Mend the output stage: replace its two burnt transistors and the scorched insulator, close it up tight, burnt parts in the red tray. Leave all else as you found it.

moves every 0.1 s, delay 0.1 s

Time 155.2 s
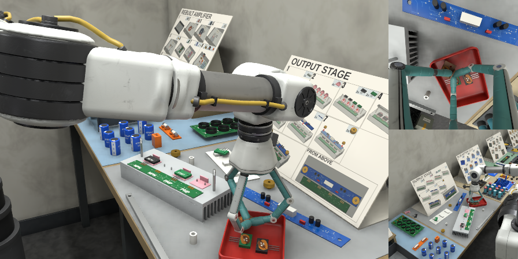C521 R527617406500600500545500411002t500491667i505504667m494504667e461524348

R499504501i499500500m501499500
Rt500499500i501500500m499500500
Rt500499500i501501500m499501500
Rt500498500i502501500m498501500
Rt500497500i503501500m497501500
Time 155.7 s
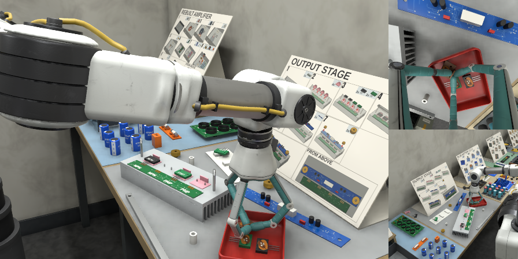C521 R527620406500600500545500411004t500490667i506505668m493505668e461524349

Rt500496500i504502500m497502500
Rt500498500i504502500m497502500
hold
Rt500501500m498500500
hold
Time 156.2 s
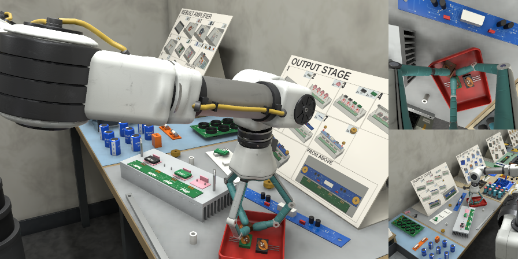C521 R527620406500600500545500411013t500487667i511507668m488507668e461524349

hold
R498491500
R498480500
R499461502
R499446505
R500437510500499500500
